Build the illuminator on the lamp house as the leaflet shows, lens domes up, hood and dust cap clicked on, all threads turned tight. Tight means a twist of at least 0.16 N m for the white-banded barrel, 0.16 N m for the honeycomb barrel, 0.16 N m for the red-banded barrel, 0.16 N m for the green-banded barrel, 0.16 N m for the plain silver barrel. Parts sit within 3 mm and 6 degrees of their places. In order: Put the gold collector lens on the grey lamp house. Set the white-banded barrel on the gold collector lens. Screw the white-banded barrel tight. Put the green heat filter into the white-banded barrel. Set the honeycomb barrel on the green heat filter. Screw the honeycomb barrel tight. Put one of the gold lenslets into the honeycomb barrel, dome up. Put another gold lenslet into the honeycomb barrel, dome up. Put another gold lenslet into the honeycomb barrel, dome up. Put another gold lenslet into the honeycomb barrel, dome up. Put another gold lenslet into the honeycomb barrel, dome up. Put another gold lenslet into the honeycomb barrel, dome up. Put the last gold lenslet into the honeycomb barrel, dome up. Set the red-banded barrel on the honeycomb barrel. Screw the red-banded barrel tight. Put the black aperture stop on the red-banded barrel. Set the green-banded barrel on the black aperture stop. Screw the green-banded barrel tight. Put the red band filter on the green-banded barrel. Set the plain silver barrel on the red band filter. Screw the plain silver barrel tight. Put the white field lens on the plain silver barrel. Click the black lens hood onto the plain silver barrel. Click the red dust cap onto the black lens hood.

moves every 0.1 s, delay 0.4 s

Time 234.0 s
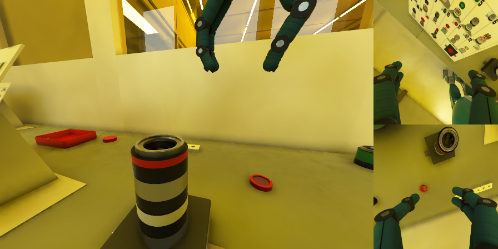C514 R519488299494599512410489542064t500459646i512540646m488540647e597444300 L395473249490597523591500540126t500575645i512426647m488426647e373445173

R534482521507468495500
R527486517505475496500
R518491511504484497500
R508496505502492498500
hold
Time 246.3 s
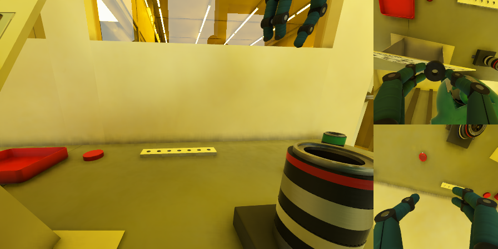C514 R546474316490597522409500460064t500459646i512540646m488540647e617445281 L443467273501600500599499515037t500527645i512473646m488473646e390427223

B480469498
B482472499
B485476499
B489482499
B493488499
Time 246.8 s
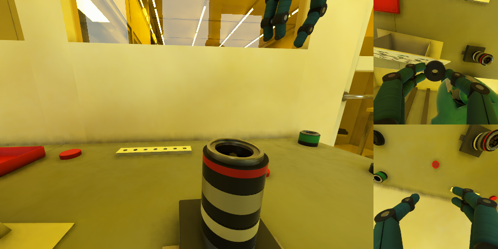C514 R546474316490597523409500460064t500459646i512540646m488540647e617445281 L443467273500600500599500515037t500527645i512473646m488473646e390427224

hold
hold
hold
hold
hold
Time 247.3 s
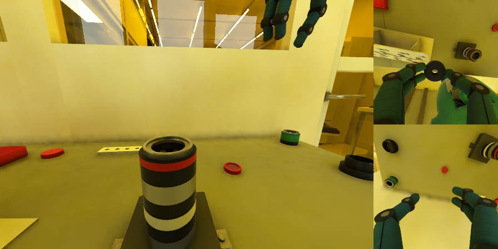C514 R546474316489597523409500460064t500459646i512540646m488540647e617445281 L443467273500600500599500515037t500527645i512473646m488473646e389427224

hold
hold
hold
L507505500500502500500
L517512499500505500500
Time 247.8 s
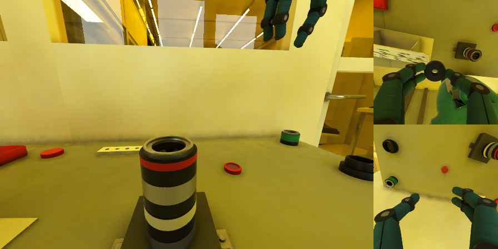C514 R546474316490597523409500460064t500459646i512540646m488540647e617445281 L443467273500600500599500515037t500527645i512473646m488473646e390427224

L529520499500509500500
L538527499500513500500
L543530499500514500500
L544531498500513500500e522503528
L543531498500513499500e526503528
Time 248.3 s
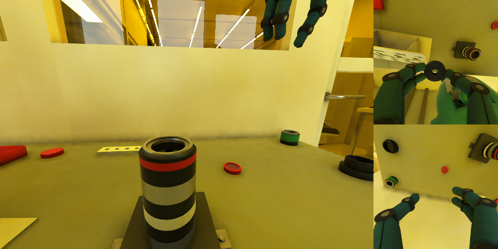C514 R546474316490597523409500460064t500459646i512540646m488540647e617445281 L448471273500600500600500509037t500527645i512473646m488473646e392427228

L543530498500514499500
L543530499501514500500
L541530499501513500500
L532522499500510499500
L520514499500507499500
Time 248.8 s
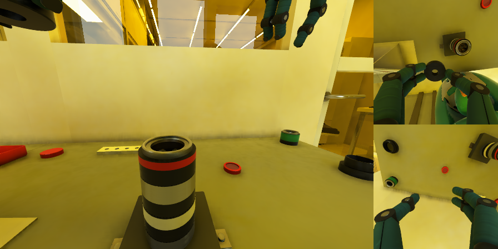C514 R546473316490597523409500460064t500459646i512540646m488540647e617445281 L472488272500600499599500483037t500527645i512473646m488473646e405430244

L509507499
hold
hold
hold
hold
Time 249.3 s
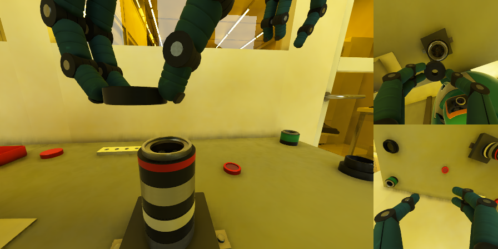C514 R546474316490597523409500460064t500459646i512540646m488540647e617445281 L489500272500600500593500464037t500527645i512473646m488473646e417434254

L504505510
L507511518
L507517517
L505520513
L502517506e504507505
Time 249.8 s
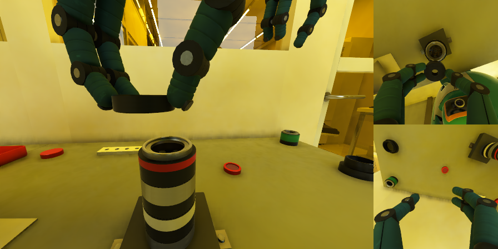C514 R546474316490597523409500460064t500459646i512540646m488540647e617445281 L490501273500600500593500464037t500527645i512473646m488473646e418435255

L500511502e501501501
L500507500e500502501
L500504500
hold
L500501500
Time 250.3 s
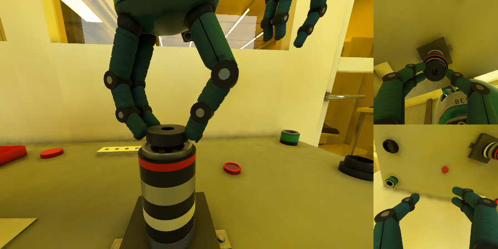C514 R546474316490597523409500460064t500459646i512540646m488540647e617445281 L492510279500600500593500465037t500527645i512473646m488473646e421440259

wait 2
L500502500t500496499i500503499m500503499
Lt500499500i500501500m500501500
Lt500502500i500498500m500498500
L500501500t500503500i500497500m500497500
Lt500504500i500496500m500496500
Lt500506500i500494500m500494500
Li500496500
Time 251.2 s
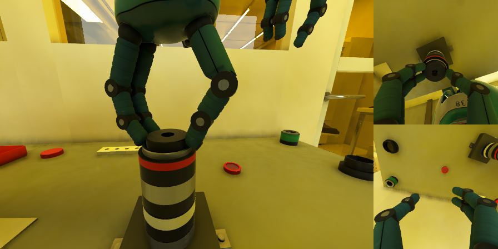C514 R546474316490597523409500460064t500459646i512540646m488540647e617445282 L492511279500600500593500464039t500528645i512472646m488472646e421440259

Lm500497500
Lm500499500
hold
hold
hold
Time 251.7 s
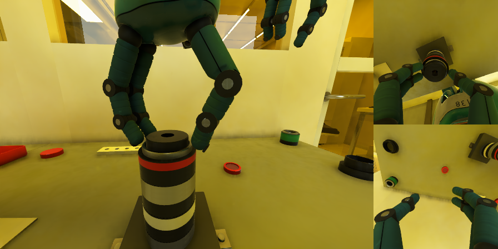C514 R546473316490597523409500460064t500459646i512540646m488540647e617445281 L492511279500600500593500464051t500535645i512467646m488466646e421440259

R505504504t500496500i500504500m500504500 L500491500
R510509510499499499500 L497482499500499500500
R518516517498498499500t500497500 L483474495501495501500
R523522523497497498500 L468470490503491501500
R526523525497497498500 L460471487503490501500
R526523525498497498500 L457475486503489501500e465484467
R526524525498498498500 L456477486503489501500e467486464
R527524526498498498500 L456479486503490501500e466491462
